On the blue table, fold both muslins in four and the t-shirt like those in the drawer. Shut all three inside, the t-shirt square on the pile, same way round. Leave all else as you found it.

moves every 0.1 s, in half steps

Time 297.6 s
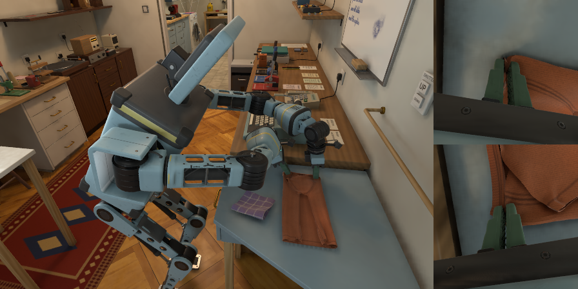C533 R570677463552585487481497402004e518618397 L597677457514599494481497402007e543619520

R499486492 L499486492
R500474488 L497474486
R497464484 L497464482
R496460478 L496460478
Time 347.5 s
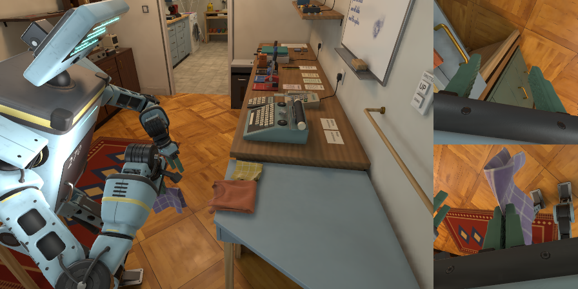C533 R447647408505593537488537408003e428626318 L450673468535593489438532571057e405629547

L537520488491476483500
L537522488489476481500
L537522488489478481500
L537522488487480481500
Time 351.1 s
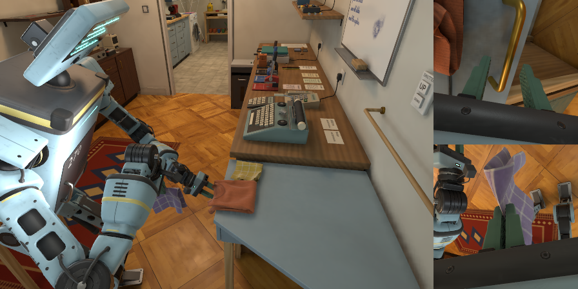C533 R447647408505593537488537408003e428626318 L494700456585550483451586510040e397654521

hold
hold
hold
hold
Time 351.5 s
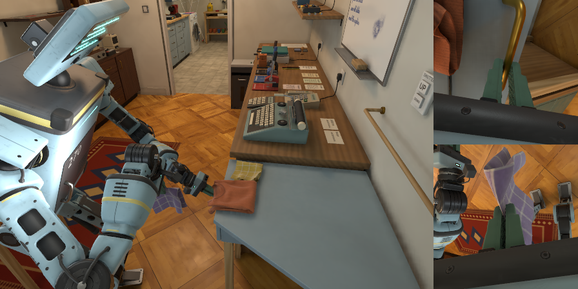C533 R447647408505593537488537408003e428626318 L494700456585550483450586509009e397654521

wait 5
L494500500
L488500501
L480500503
L474500504
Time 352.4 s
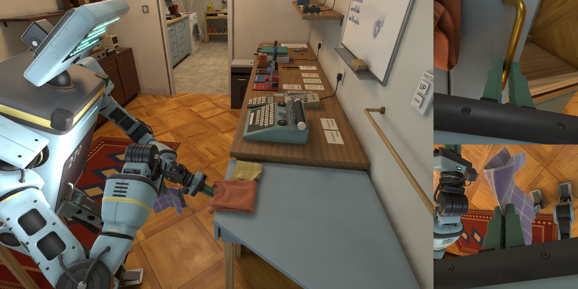C533 R447647408505593537488537408003e428626318 L491700457585550483451586509009e395654522

L470500504
L470500504
L470500504
L470500504
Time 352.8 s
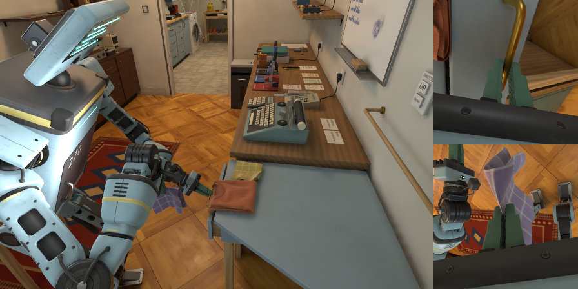C533 R447647408505593537488537408003e428626318 L485700458585550483451586509009e391655524

L470500504
L472500504
L478500503
L484500501
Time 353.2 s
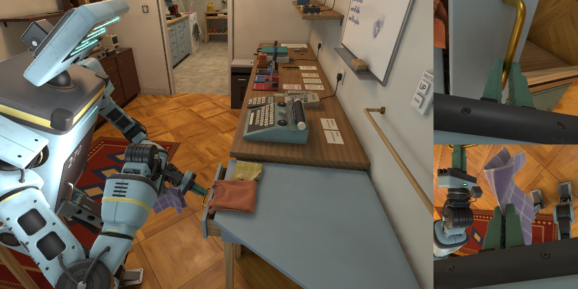C533 R447647408505593537488537408003e428626318 L480700459585550483451586509009e387655526

hold
L496500500
hold
hold
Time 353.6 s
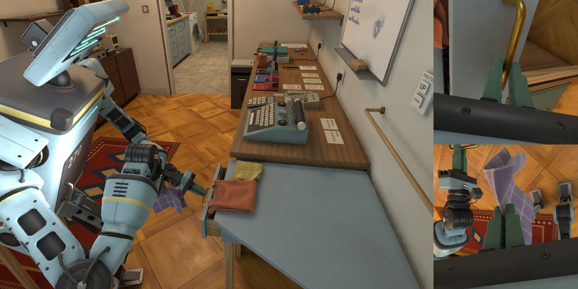C533 R447647408505593537488537408003e428626318 L479700459585550483451587509009e386655527

hold
hold
hold
hold
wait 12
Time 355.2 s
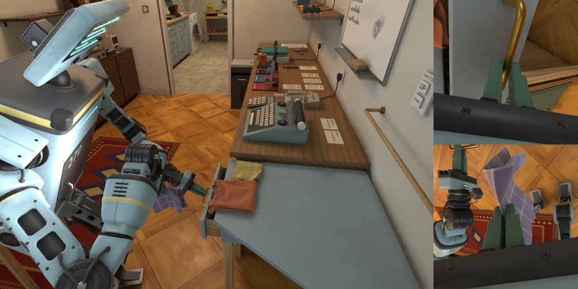C533 R447647408505593537488537408003e428626318 L479700459585550483451587509009e386655527

L484500501
L468500504
L451500507
L441500510e464494524
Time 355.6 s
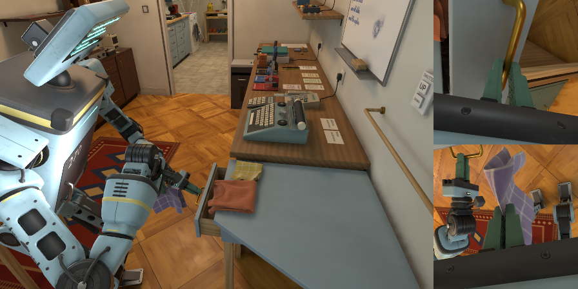C533 R447647408505593537488537408003e428626318 L472700460585550483451587509009e381655529

L433498512e458492527
L429498512e452492527
L427498511e452490525
L429498512e452486523
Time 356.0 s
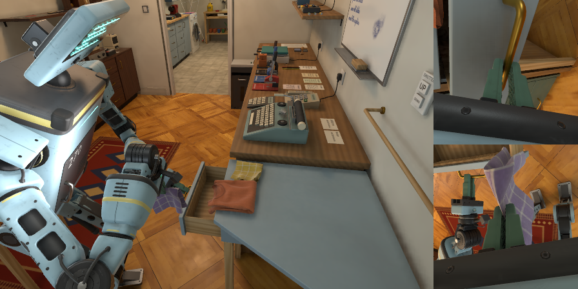C533 R447647408505593537488537408003e428626318 L456700464585550483451587509009e371653535

L427498511e452486523
L427498511e454484523
L427498511e455482521
L427498511e457480521
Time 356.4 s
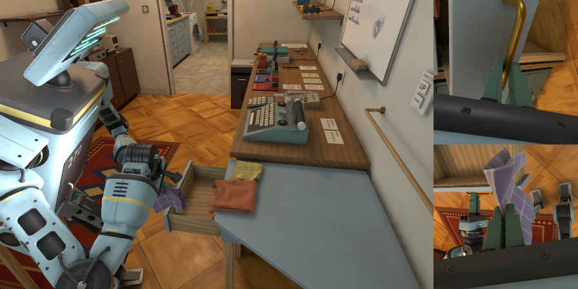C533 R447647408505593537488537408003e428626318 L441701467585550483451587509009e361650540

L427498511500500500500
L427498511
L427498511
L427498511
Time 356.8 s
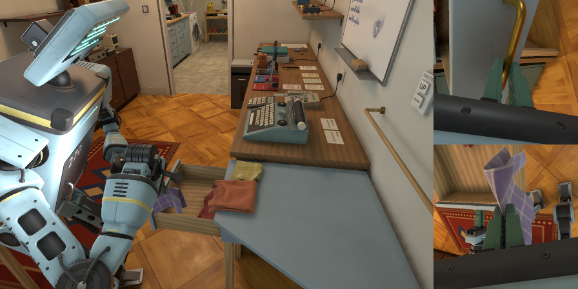C533 R447647408505593537488537408003e428626318 L425701470585550483451587509009e351645544

L425498511
L425498511e471474518
L427496511
L427496511
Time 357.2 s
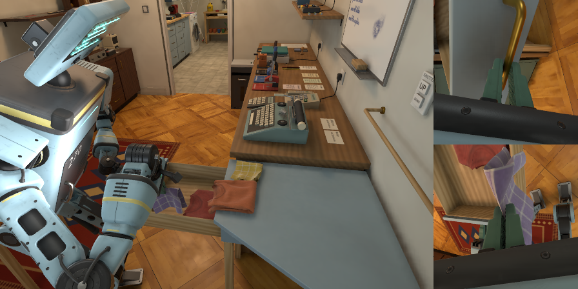C533 R447647408505593537488537408003e428626318 L409701473585550483451587509009e344639548

L431496510
L437496508
L449496507
L462496504
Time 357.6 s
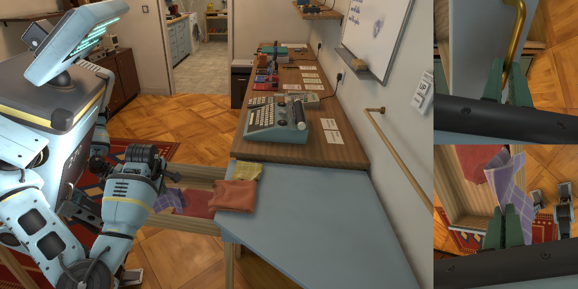C533 R447647408505593537488537408003e428626318 L397701475585550483451587509009e338635550

L478496501
hold
hold
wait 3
L498496496500500500524
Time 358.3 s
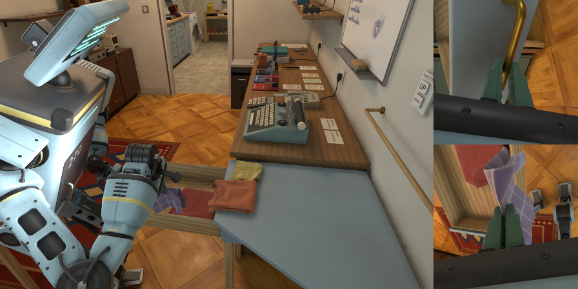C533 R447647408505593537488537408003e428626318 L396701476585550484451587509009e338634550

hold
hold
hold
hold
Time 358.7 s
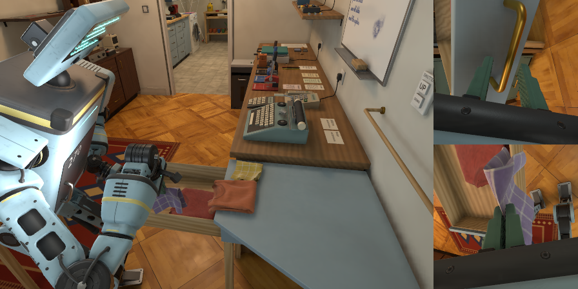C533 R447647408505593537488537408003e428626318 L395700475585550484451587509033e337634550

hold
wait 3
L482492503
L464484506
L461476514
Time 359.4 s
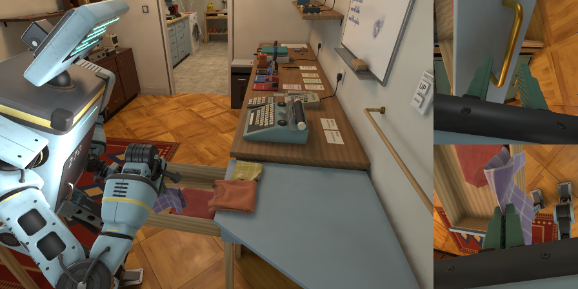C533 R447647408505593537488537408003e428626318 L392699476585550484451586510033e336632551

L471472522
L487472543500500502500
L502472564500500504500
L509474581
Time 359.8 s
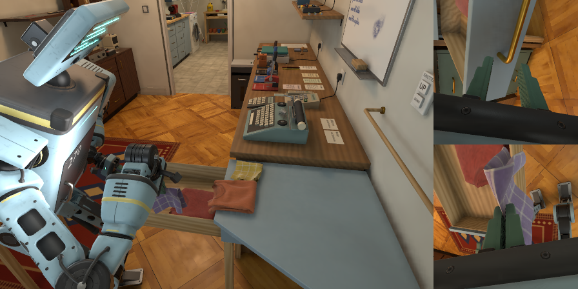C533 R447647408505593537488537408003e428626318 L388692485584552483449586510033e339622559

L513474587502500502508
L513472583502500506500
L515468577502500506500
L522464569502500506500
